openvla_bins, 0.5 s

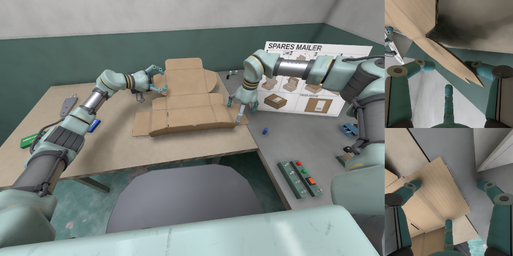R 234 -78 652, 2 61 79, 62 61 -49, 120, tips 0 -68 147, 58 34 147, -60 34 146. L -154 -242 681, 75 -24 61, -61 9 79, 59, tips 0 38 140, 33 -19 139, -32 -19 139. Base. Head -6 52. Camera 483, 0 -62 -79

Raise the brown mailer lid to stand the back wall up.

128 128 128 128 128 128 189 128 128 128 128 128 128 129 128 128 134 134 82 155 136 181 106 128 128 128 128 128 128 128 128 128 128 128 128 128 128
